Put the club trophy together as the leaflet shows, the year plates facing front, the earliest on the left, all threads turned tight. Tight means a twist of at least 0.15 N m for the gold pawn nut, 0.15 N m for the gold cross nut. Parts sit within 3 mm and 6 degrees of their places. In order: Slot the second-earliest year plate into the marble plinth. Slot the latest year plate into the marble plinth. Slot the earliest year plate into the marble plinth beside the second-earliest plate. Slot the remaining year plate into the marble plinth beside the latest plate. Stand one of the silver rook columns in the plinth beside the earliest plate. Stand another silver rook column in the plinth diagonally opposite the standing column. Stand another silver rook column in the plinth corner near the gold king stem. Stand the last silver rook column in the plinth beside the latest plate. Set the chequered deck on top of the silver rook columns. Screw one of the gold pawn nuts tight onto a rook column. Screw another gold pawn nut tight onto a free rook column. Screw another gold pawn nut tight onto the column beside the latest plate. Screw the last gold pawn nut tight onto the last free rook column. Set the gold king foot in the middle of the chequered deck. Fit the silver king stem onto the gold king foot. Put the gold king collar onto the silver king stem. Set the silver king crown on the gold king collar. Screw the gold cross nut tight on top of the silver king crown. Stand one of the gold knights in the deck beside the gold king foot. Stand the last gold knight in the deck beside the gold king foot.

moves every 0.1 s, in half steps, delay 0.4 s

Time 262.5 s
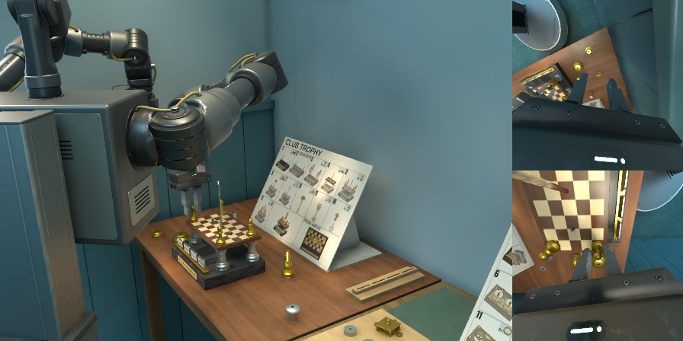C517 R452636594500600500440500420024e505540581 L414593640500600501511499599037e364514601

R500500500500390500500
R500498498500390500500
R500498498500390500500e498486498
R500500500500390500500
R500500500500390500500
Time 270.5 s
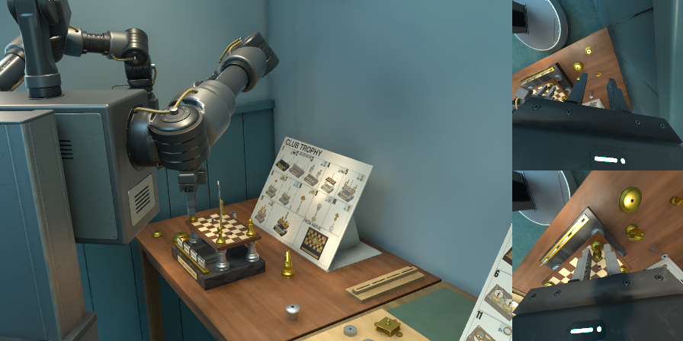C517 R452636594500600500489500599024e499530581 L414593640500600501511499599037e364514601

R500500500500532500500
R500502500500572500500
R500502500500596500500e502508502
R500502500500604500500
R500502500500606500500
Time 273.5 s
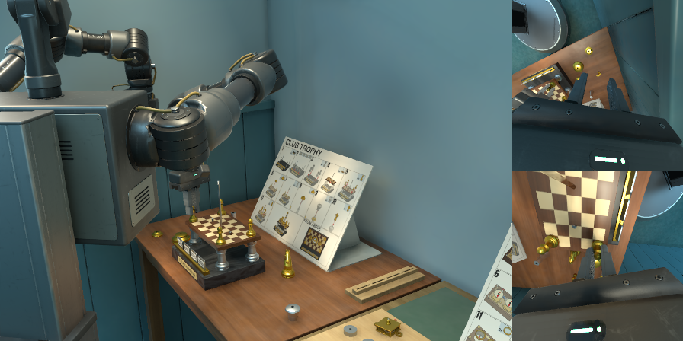C517 R452636594500600500428500431013e505540581 L414593640500600501511499599037e365514601

hold
hold
R500502500500472500511e496492500
R500502500500442500500
R500502500500416500500
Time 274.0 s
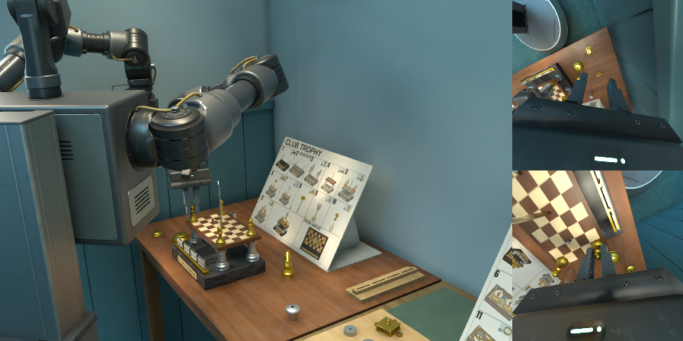C517 R452636594500600500404500472013e506542581 L414593640500600501511499599037e364514601

R498500500500398500500
R498498500500390500500e496484500
R500498500500388500500
R500498500500390500500
R500500500500390500500
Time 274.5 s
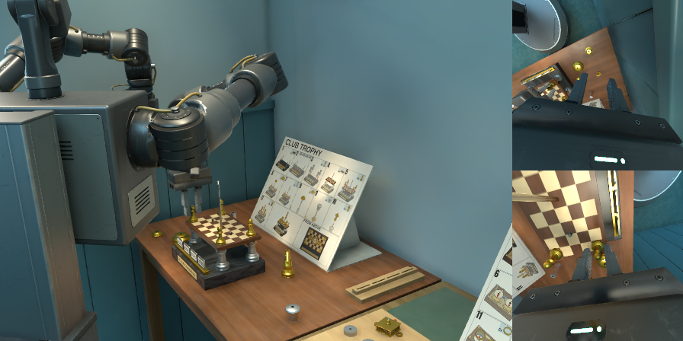C517 R452637594500600500419500441024e505541581 L414593640500600501511499599037e364514601

R500500500500390500500e494488500
R500500498500390500500
R500498498500390500500
R500498500500390500500e494490500
R500500500500390500500
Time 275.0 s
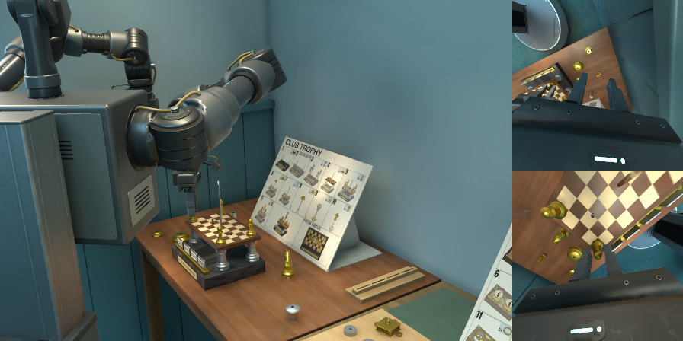C517 R452636594500600500506500400024e504539581 L414593640500600501511499599037e364514601

R500500500500390500500e492486500
R500500500500392500500
R500498500500390500500
R500500498500390502500
R500500500500390502500e494488498
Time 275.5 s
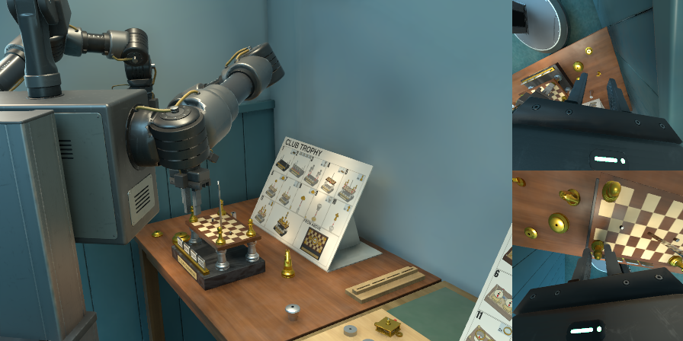C517 R452636594500600500587499451024e503536581 L414593640500600501511499599037e364514601

R500500500500392500500
R500498500500392500500
R498498500500392500500
R500500500500388500500e492486498
R500500500500390500500
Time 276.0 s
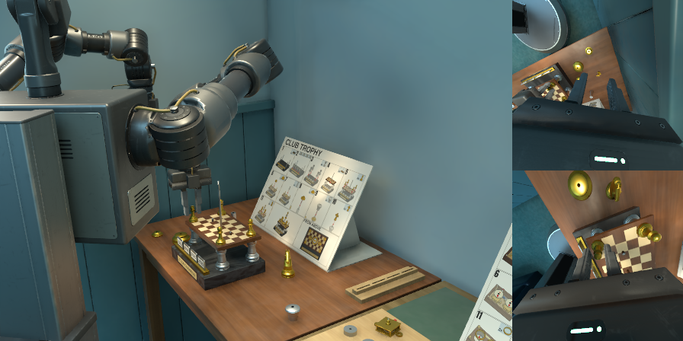C517 R452636594500600500588500547024e501533581 L414593640500600501511499599037e364514601

R500500500500390500500
R500498500500390500500
R500500500500394500476e494490500
R500500500500412500500
R500500500500442500500
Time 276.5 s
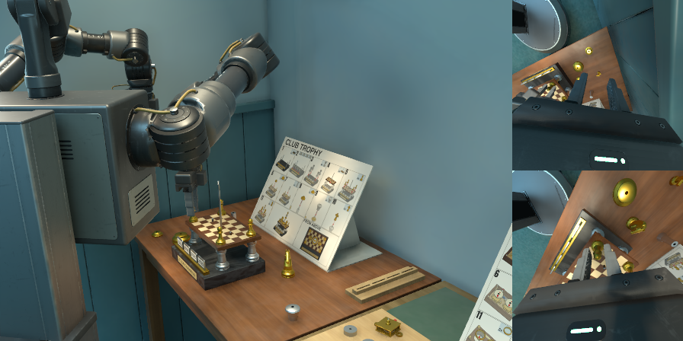C517 R452636594500600500499500600024e499530581 L414593640500600501511499599037e364514601

R500498500500488500500
R500500500500532500500
R500500500500572500500e504502500
R500500500500594500500
R500500500500604500500
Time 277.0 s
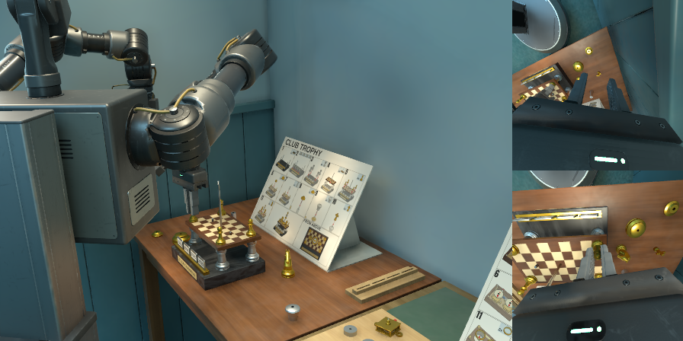C517 R452636594500600500433500574013e498528581 L414593640500600501511499599037e364514601

R500500500500606500500
R500500500500606500500e506506500
R500500500500608500500
R500500500500606500500
R500500500500606500500
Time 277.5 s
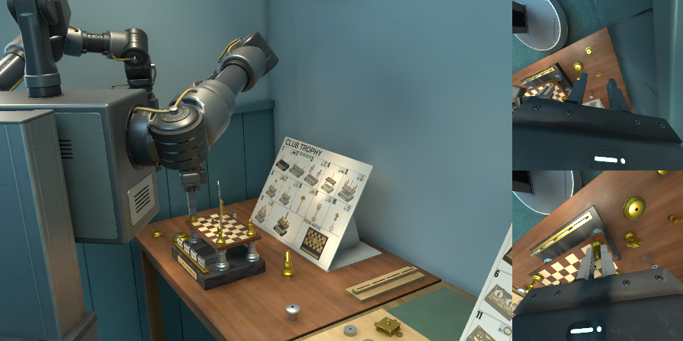C517 R452636594500600500488500599013e499530581 L414593640500600501511499599037e364514601

R500500500500608500500e504506500
R500500500500606500500
R500500500500608500500
R500500500500606500500
R500500500500608500500e502506500
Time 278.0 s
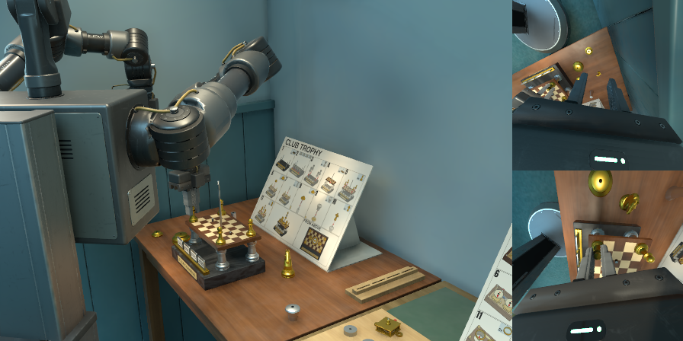C517 R452636594500600500575500566013e501533581 L414593640500600501511499599037e364514601

R500500500500608500500
R500500500500606500500
R500500500500608498500
R500500500500606500500
R498500500500606500500e500508502
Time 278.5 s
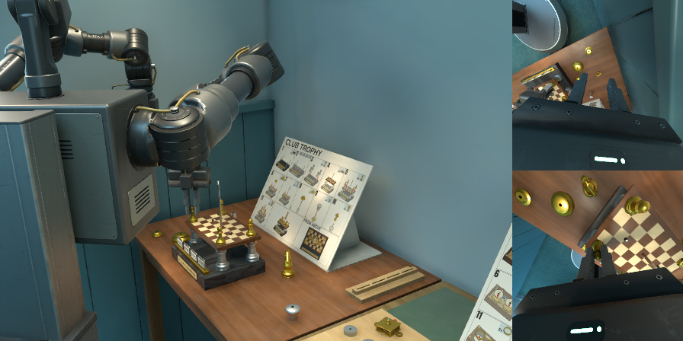C517 R452636594500600500597500475013e503535581 L414593640500600501511499599037e364514601

R498500500500606500500
R498500500500608500500
R498500500500608500500e504506500
R498500500500606500500
R498500500500606500500
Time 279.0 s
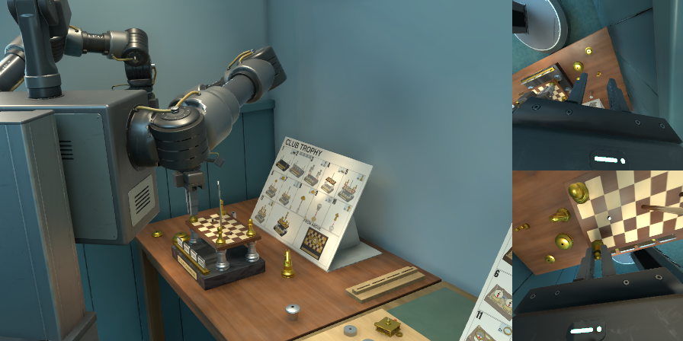C517 R452636594500600500535500406013e504538581 L414593640500600501511499599037e364514601

R498500500500606500500
R498500500500608500500e506506500
R498500500500600500500
R500500500500564500500
R500500500500524500500
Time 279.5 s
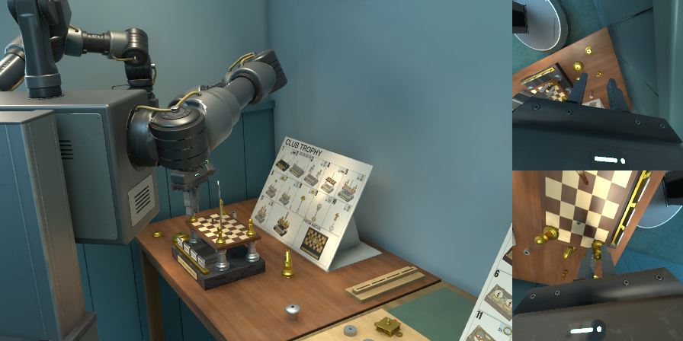C517 R452636594500600500443500418013e505540581 L414593640500600501511499599037e364514601

hold
R500500500500502500500
hold
hold
R498502500500474500523
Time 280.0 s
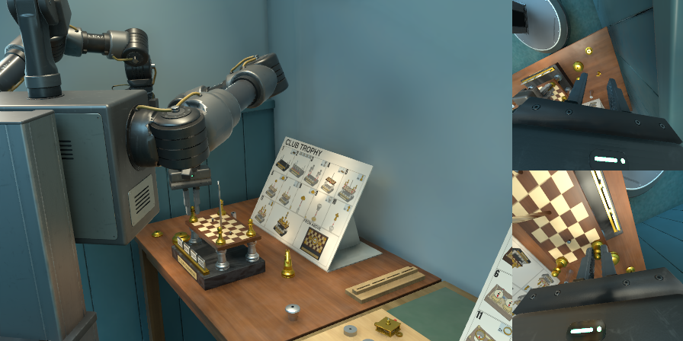C517 R452636593500600500404500471013e505542581 L414593640500600501511499599037e364514601

R498502500500442500500
R500504500500414500500e498490500
R500506500500398500500
R500504500500390500500
R500502500500388500500
R500502500500386500500e494488500
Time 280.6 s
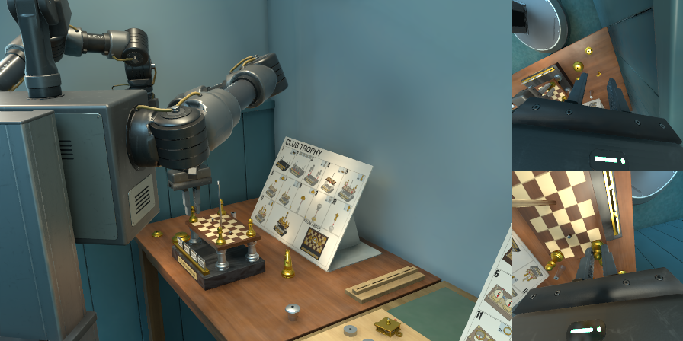C517 R452637594500600500415500447023e505542581 L414593640500600501511499599037e364514601

R500504500500388500500
R498502500500388500500
R500502500500386500500e496490500
R500502500500386500500
R500504498500386500500
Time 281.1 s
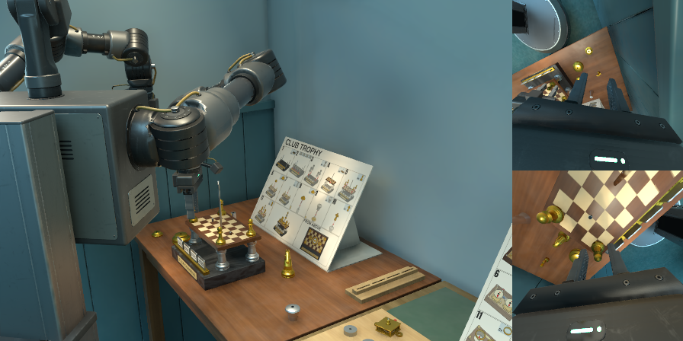C517 R452638594500600500499500400036e504540582 L414593640500600501511499599037e364514601

R500504498500388500500e496490500
R500502500500388500500
R500502500500388500500
R500502500500388500500e494492500
R500502500500400500500
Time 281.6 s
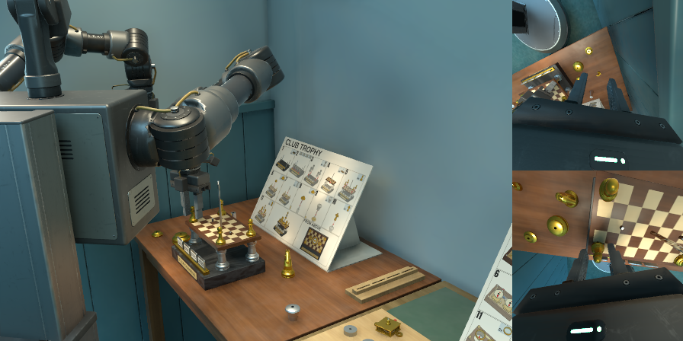C517 R452639594500600500585500447036e503538582 L414593640500600501511499599037e364514601

R500504500500418500500
R500510500500450500500
R500514500
hold
R500504500
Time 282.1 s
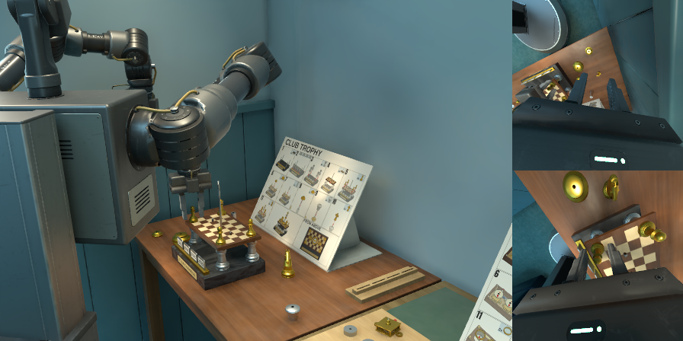C517 R452639594500600500592500539036e501536582 L414593640500600501511499599037e364514601

hold
R500500498500500500492
hold
hold
R500500500500500500492
hold
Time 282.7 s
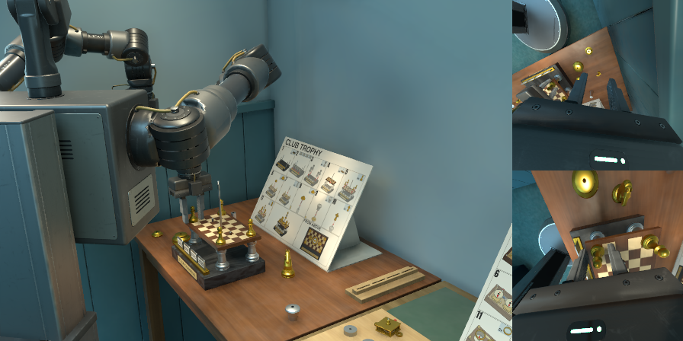C517 R452642594500600500586500552036e501537583 L414593640500600501511499599037e364514601

R498500500500500500492
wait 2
R498500500500514500500
R498500500500540500500e502498500
R500500500500570500500
R500500500500594500500
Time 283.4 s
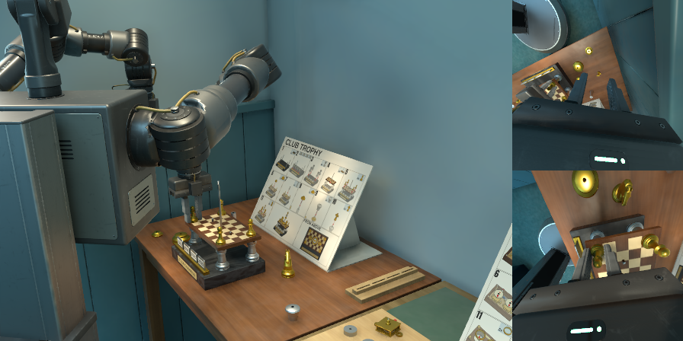C517 R452642593500600500586500552023e501537583 L414593640500600501511499599037e364514601

R500500500500608500500
R500500500500612500500e506508500
R500500500500614500500
R498500500500612500500
R498500500500604500500
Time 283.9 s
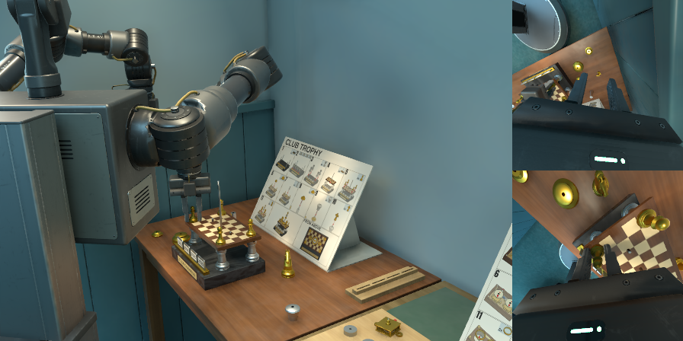C517 R452641594500600500600500500024e501538583 L414593640500600501511499599037e364514601

R500500500500588500500e502504500
R500500500500560500500
hold
R498500500500508500500
hold
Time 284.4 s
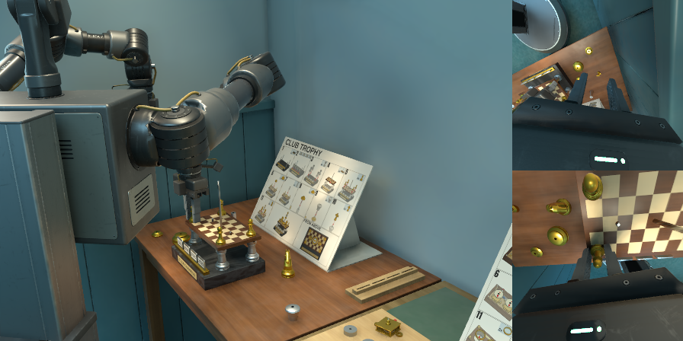C517 R452641594500600500557500418024e503542582 L414593640500600501511499599037e364514601

hold
R500500500500474500512
R500500500500444500500
R500500500500416500500
R500500500500402500500
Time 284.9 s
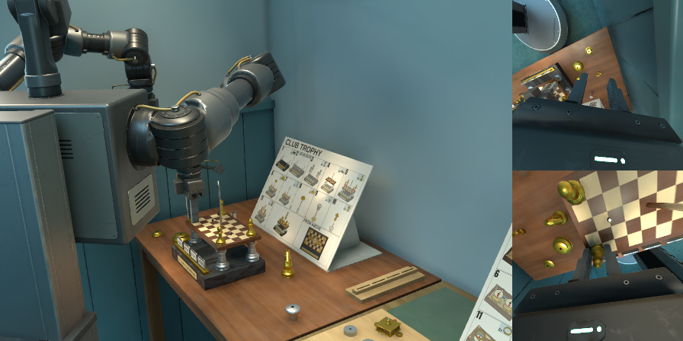C517 R452641594500600500540500408024e503541582 L414593640500600501511499599037e364514601

R500500500500392500500e492484500
R498498500500392500500
R500498500500392500500
R500500500500394500500
R500500500500404500500e494488500
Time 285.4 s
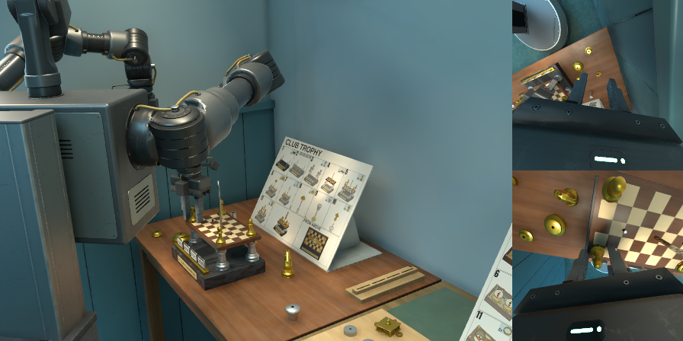C517 R452642594500600500591500459036e502540582 L414593640500600501511499599037e364514601

R500500500500420500500
R500500500500454502500
R500500498500482500500
hold
R500500500500500500492
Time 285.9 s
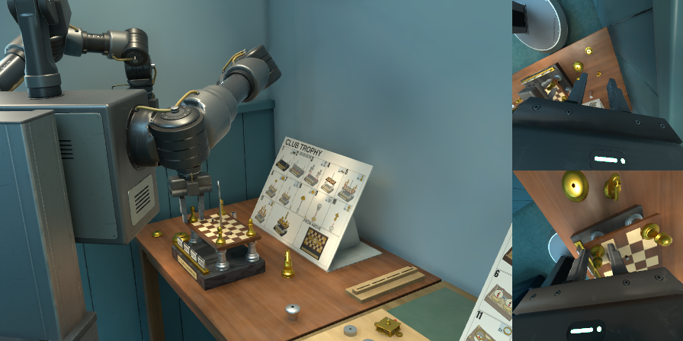C517 R452642594500600500592500539036e501538583 L414593640500600501511499599037e364514601

hold
R500500500500502500492
R500498500500500500492
R500498500500500500500
R500498500500500500492
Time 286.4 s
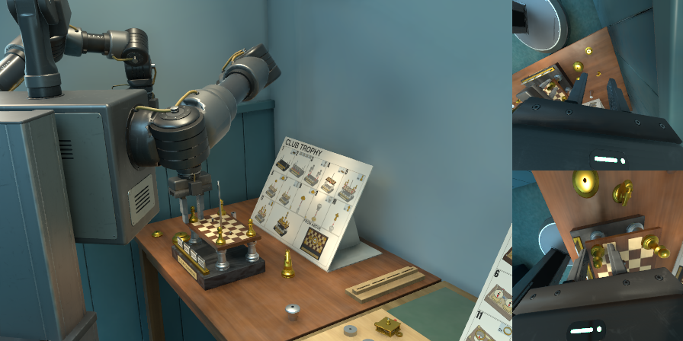C517 R452642594500600500585500552028e500537583 L414593640500600501511499599037e364514601

R500498500500502500500
R500498500500516500500
R500498500500532500500
R500498500500548500500
R500500500500556500500e502502500
R500500500500552500500
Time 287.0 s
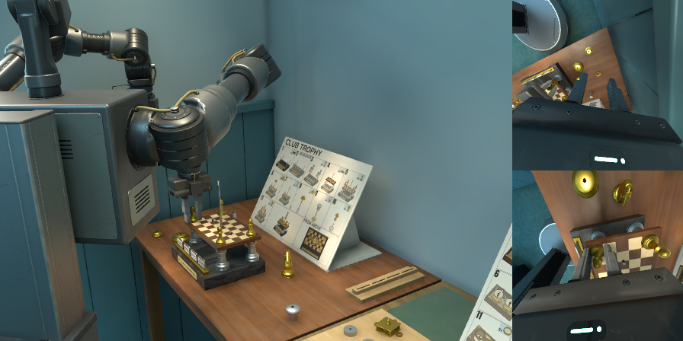C517 R452642594500600500586500550024e501537583 L414593640500600501511499599037e364514601

R500500500500542500500
R500500500500524500500
hold
hold
R500500498500500500513
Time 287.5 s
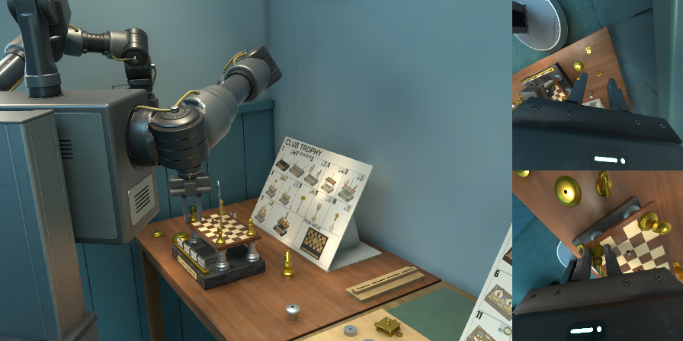C517 R452642594500600500599500511024e501538583 L414593640500600501511499599037e364514601

hold
hold
hold
hold
hold
R500484500
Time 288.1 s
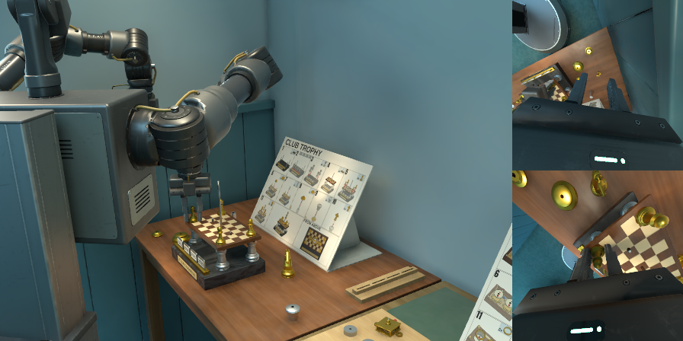C517 R452642594500600500600500505033e501538582 L414593640500600501511499599037e364514601

R500464500502502500503
R498440502504506500500
R494432506510510500514
R485458527520524499500
R474500549530536497509e457492516
R465538568534540494500
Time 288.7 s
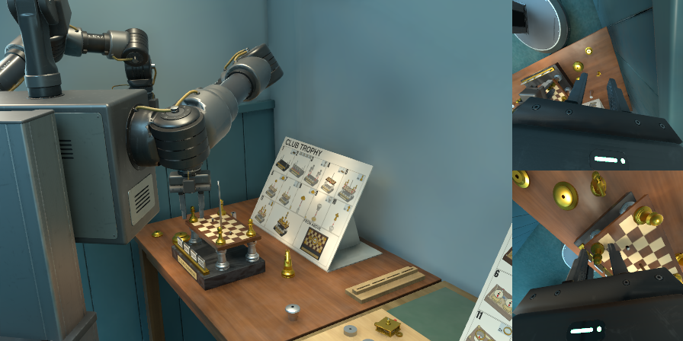C517 R452638594500600500600500504037e502536582 L414593640500600501511499599037e364514601

R459556578536540492510
R457564576536540490500
R461560570534540488504
R470546553526532489500
R482528535518520491500
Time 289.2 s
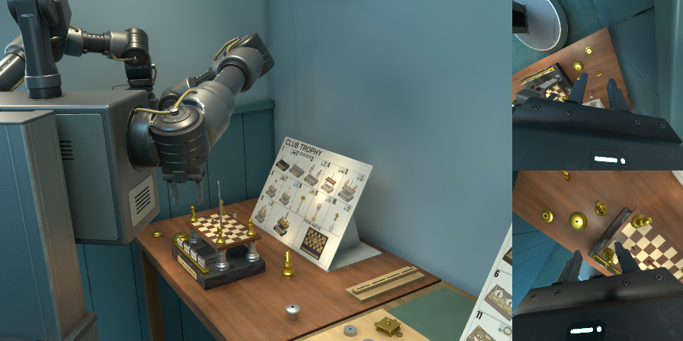C517 R447633603505598519598499480060e494531583 L414593639500600501511499599037e365514601

R493514516510510496500
hold
hold
hold
hold
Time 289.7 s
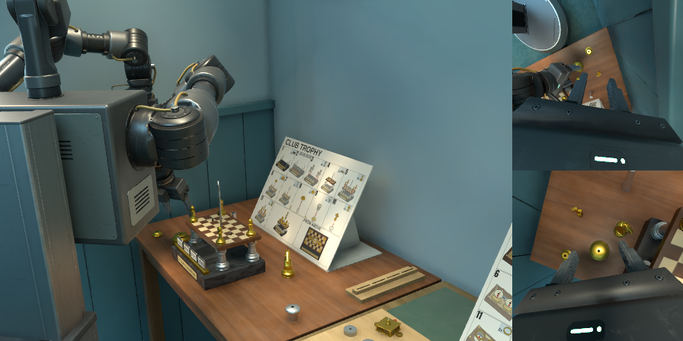C517 R439646619522590539588499452074e469544591 L414593640500600501511499599037e365514601

hold
hold
hold
R500516500500498500500
R500532500
R500550498
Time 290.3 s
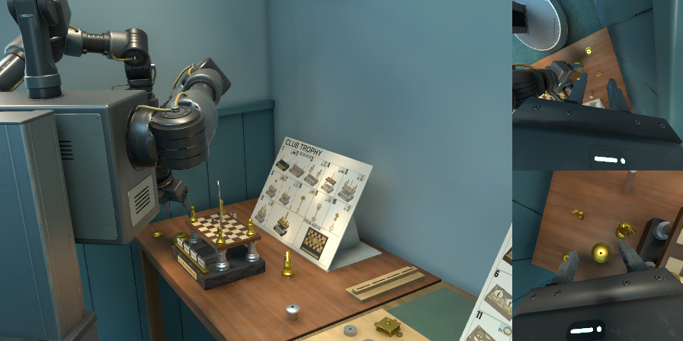C517 R438646619523589540587500451074e468545592 L414593640500600501511499599037e364514601

R500562500e492550504
R500568500e492554502
R500564500e498558502
R498546498e506552500
R500528498500500500460e510536500
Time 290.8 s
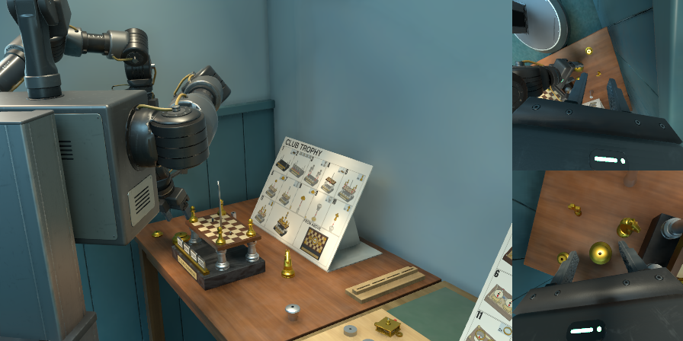C517 R438654619523589540587500451074e468550592 L414593640500600501511499599037e364514601

R500514500500500500460e508520500
R500506500500500500460
R500498500502500500460
R500496500502500500490
R500484500500500500490
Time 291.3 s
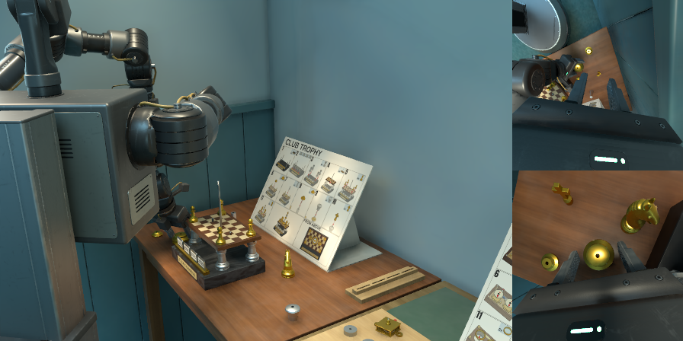C517 R438667619523589540587500451055e468564592 L414593640500600501511499599037e364514601

R500468500500504500490
R502442500500514500500
R502418496500526500500e478430501
R502398498500536500500e466400496
R504392496500542500500e459388488
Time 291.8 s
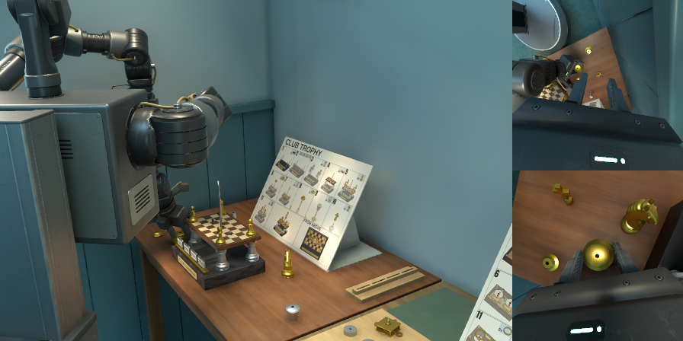C517 R438665619523589540587500451055e468564592 L414593640500600501511499599037e364514601

R508390490500544500500e465386480
R515388483500546500500e473386473
R529400469498546500500e487396469
R540406456498548500500e496396462
R553420442498546500500e514410461
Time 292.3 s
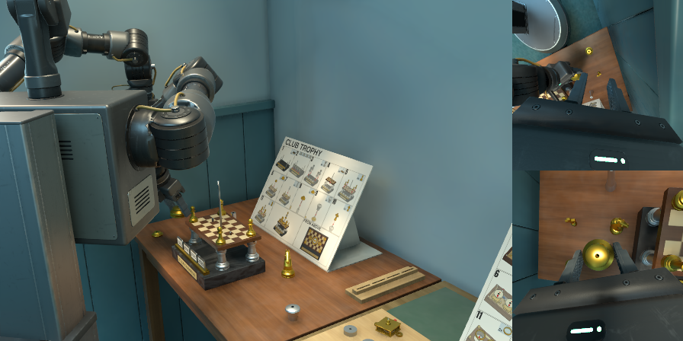C517 R439642619533589533570501429055e463544592 L414593640500600500511500599037e364514601

R563432431498546498500e537430466
R569442425498544500500e544436464
R571446425500544500500e546434460
R571448423500540500500e556440457
R569452423498538500500e564454459
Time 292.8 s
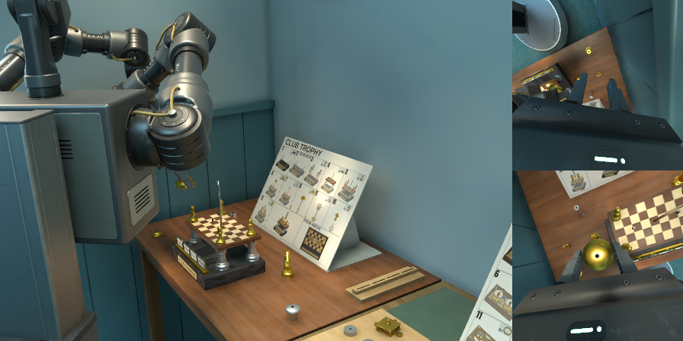C517 R449618608543589517536500407055e461517583 L414593640500600501511499599037e364514601

R569460423498542500500
R563472429498544500500
R542492452498536498500
R519506475498526498500
R504510492
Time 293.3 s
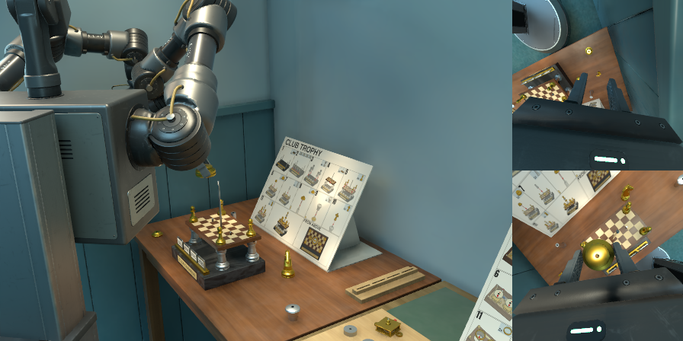C517 R467605588546589501500501400055e475501573 L414593640500600501511499599037e364514601

R500504498500506500500
hold
hold
hold
hold
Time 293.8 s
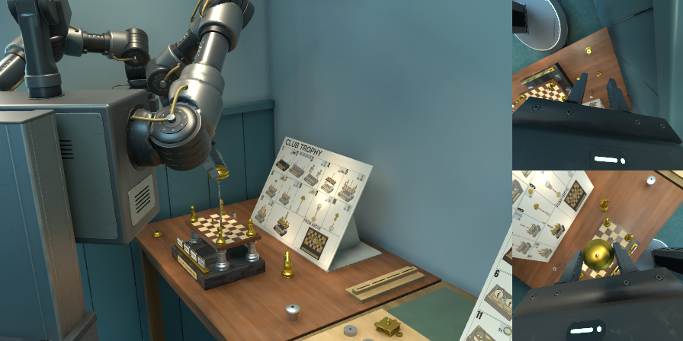C517 R474604580545589489476500403055e485500570 L414593640500600501511499599037e364514601

hold
hold
hold
hold
R500500500
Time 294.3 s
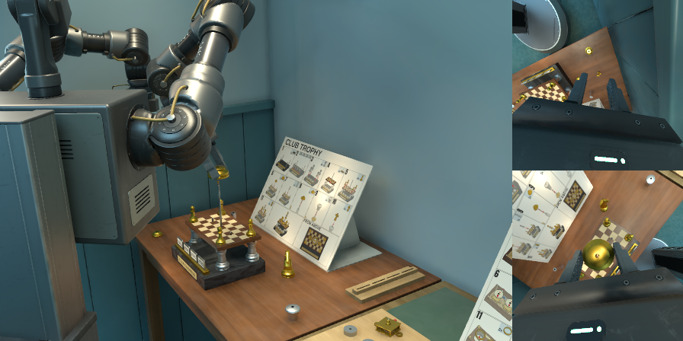C517 R474604579545589489476500403055e485500570 L414593640500600501511499599037e364514601

R498504500
R498508500
R498510500
R498512498
R500510498
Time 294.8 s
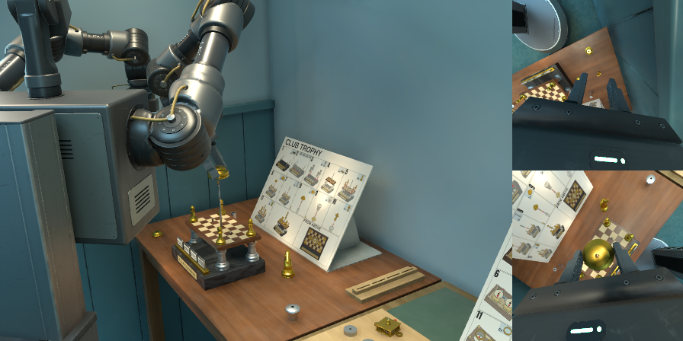C517 R474604580545589489476500403055e485500570 L414593640500600501511499599037e364514601

R500510498
R500510500
hold
R500502500
hold
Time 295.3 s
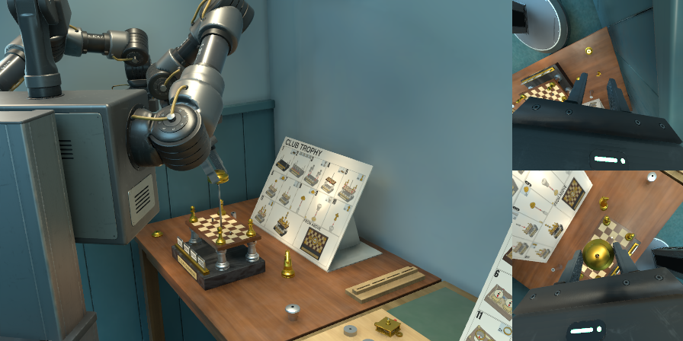C517 R474607579545589489476500403055e485503572 L414593640500600501511499599037e364514601

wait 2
R498514500
R498532500
R500550500e491536526
R500560500e489544531
R500564500e491552532
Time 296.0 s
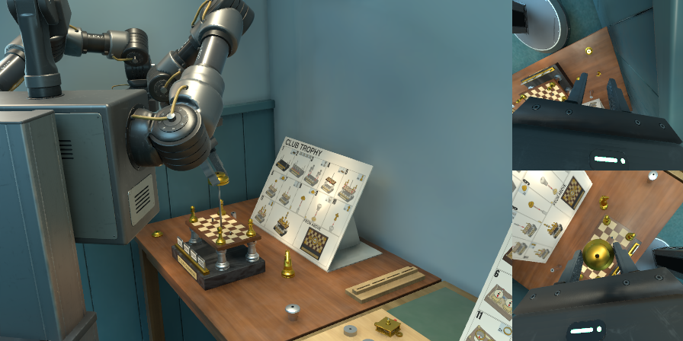C517 R474608579545589489476500403055e485504572 L414593640500600501511499599037e364514601

R500566500e493556532
R500566500e491558530
R498564500e491556526
R500560498e493554522
R500552500e495546518
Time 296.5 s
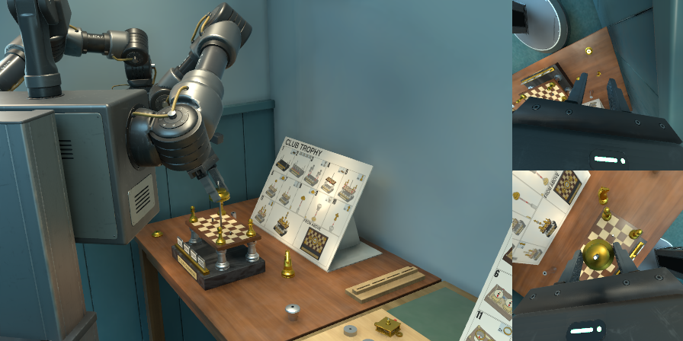C517 R474621580545589489476500403055e483514579 L414593640500600501511499599037e364514601

R500536500
R498522500
R498508500
R500502498
hold
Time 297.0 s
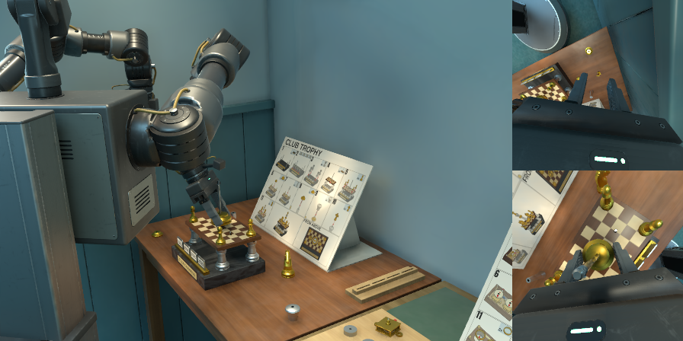C517 R474638580545589489476500403055e481529586 L414593640500600501511499599037e364514601

hold
R500500500500500500515
hold
hold
hold
